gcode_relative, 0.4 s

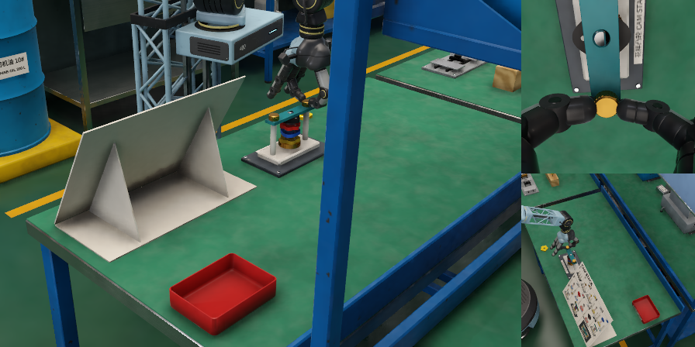R 529 -356 977, -2 1 -100, -93 37 2, 18, tips 0 -23 157, 30 102 174, 0 18 159, -30 102 174. Base. Camera 1173 -1846 1640, -41 78 -47, 88 47 2

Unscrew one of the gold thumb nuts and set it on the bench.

G91 G1 X3.6 Y2.6 Z1.0 A0.1 B0.0 C-1.3 S18.0
M100 (thumb) 0.0 -11.7 4.8
M100 (index) 0.0 -6.2 5.2
M100 (middle) 0.0 18.1 9.9
M100 (ring) 0.0 -5.4 4.3
